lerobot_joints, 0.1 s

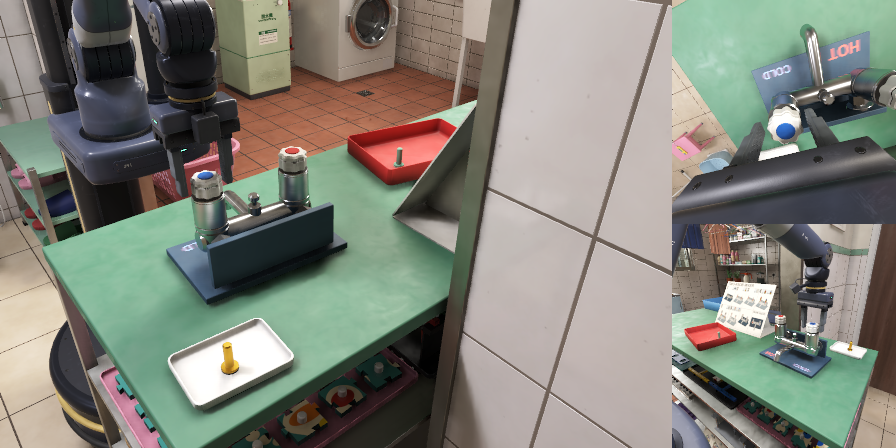R joints 5 41 68 0 71 -2, 586 -47 161, 0 1 -100, 6 100 1, 62. Torso joints 526. Base. Camera 1280 -357 552, -66 53 -54, 63 78 1
{"j1.pos": 5.4, "j2.pos": 41.5, "j3.pos": 67.7, "j4.pos": 0.5, "j5.pos": 70.6, "j6.pos": -2.3, "grip.pos": 56, "t1.pos": 525.5, "forward.pos": 0.0, "left.pos": 0.0, "turn_left.pos": 0.0}

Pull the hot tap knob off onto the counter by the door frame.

{"j1.pos": 5.4, "j2.pos": 41.0, "j3.pos": 67.0, "j4.pos": 0.5, "j5.pos": 71.8, "j6.pos": -2.3, "grip.pos": 56, "t1.pos": 525.5, "forward.pos": 0.0, "left.pos": 0.0, "turn_left.pos": 0.0}
